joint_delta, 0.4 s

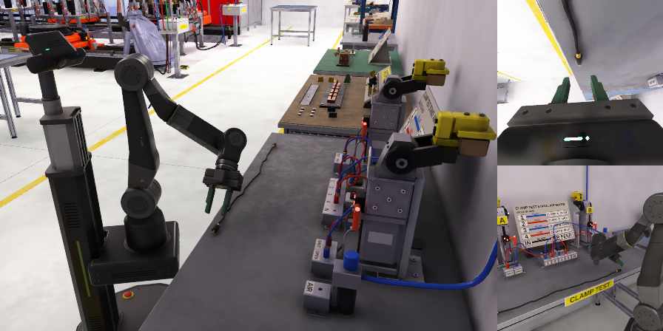R joints 9 10 114 -44 76 -54, 302 -239 916, -30 -63 -71, 90 -44 1, 40. Torso joints 271. Base. Camera 249 -1301 1548, 13 90 -42, 99 -14 -1

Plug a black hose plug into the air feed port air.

R502519516490478524486 B500500500
